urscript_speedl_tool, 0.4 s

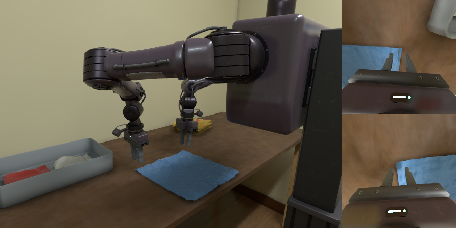R 79 416 1052, -5 100 -5, 69 -1 -72, 31. L -132 414 860, 5 100 5, -68 0 73, 31. Base. Camera 1271, 0 25 97, 100 -2 0

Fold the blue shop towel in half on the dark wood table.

speedl(in_tool([-0.005, 0.002, 0.056, -0.08, 0.00, -0.03]), a=5) # right
rq_move(183) # right
speedl(in_tool([0.000, -0.004, 0.055, 0.08, 0.00, 0.03]), a=5) # left
rq_move(183) # left
set_base([0.000, 0.000, 0.000])
